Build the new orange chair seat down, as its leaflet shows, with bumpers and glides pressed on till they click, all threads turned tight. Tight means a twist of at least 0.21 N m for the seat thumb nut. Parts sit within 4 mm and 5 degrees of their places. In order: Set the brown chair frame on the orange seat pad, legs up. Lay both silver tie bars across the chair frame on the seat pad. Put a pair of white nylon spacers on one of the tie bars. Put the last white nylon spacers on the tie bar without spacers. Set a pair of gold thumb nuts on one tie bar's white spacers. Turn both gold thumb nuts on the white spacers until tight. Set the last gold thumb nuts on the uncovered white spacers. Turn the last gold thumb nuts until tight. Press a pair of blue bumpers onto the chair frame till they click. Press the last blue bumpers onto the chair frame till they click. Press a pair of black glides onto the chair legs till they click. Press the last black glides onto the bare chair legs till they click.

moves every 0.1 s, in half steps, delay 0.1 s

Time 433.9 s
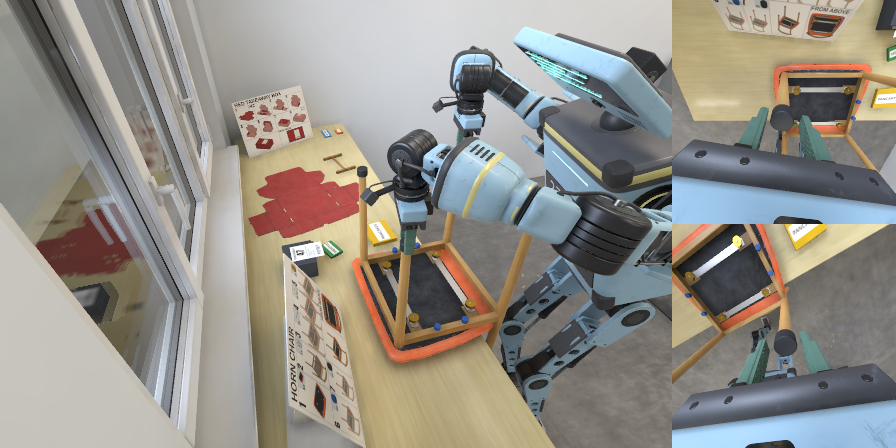C539 R583638495500600500501500600044e608595568 L527637399501600499501501600044e588596354

R500476500 L500452500
R500462500 L500428500e506464524
R501456501 L506420500e511462528
R501450501 L528420507e519462510
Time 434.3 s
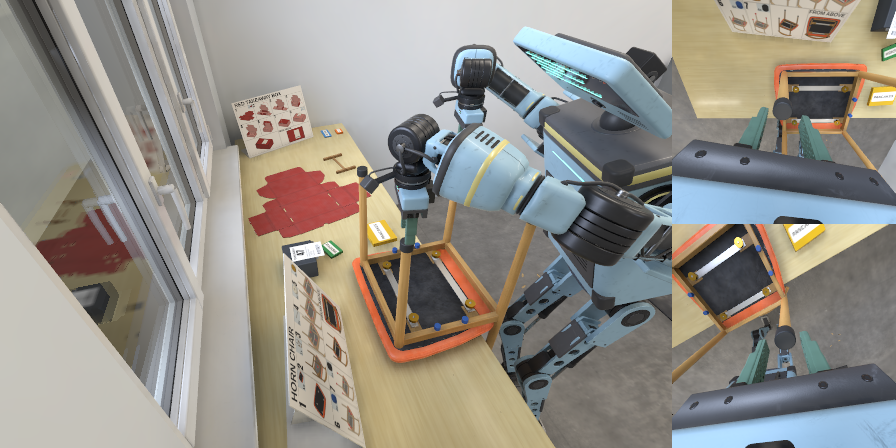C539 R583633495500600500501500600044e608593567 L527627399501600499501501600044e588592356

R500446500 L555436510e523470487
R495434494 L581450514e538468461
R488440492 L598480515e539478450
R474450486 L604490518500500500500
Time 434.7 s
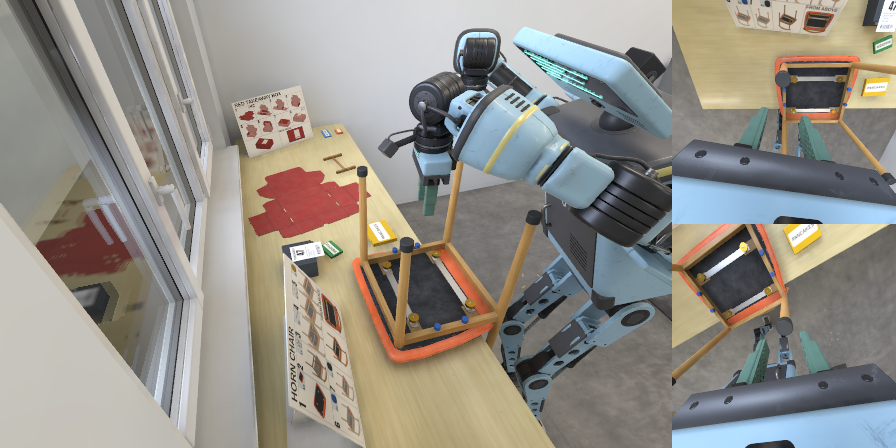C539 R583620495500600500501500600044e609588564 L538613401500600499501501600044e594584354

R462460478 L604486521
R460474479 L599490519
R466480482 L590490517e533482474
R475486487 L570492513e522488483
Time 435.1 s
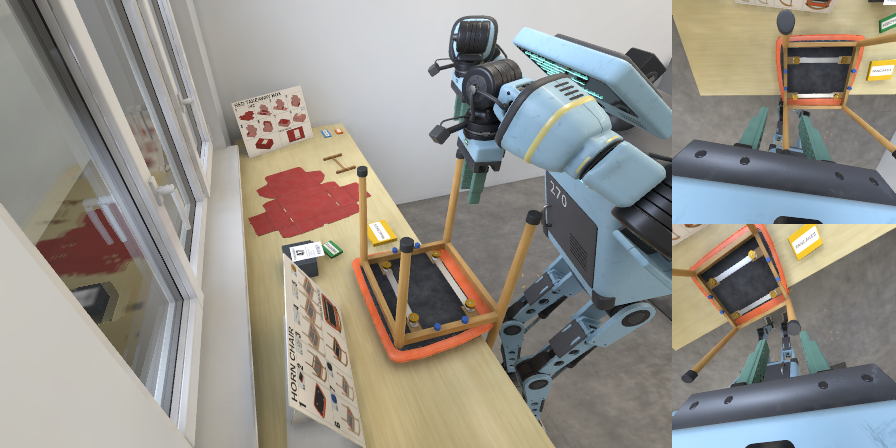C539 R576611491500600500501500600044e605584557 L561610405499600499501501600044e602581345

R484492490 L548496509501498499500e515492490
R490498495 L522500504
hold
hold
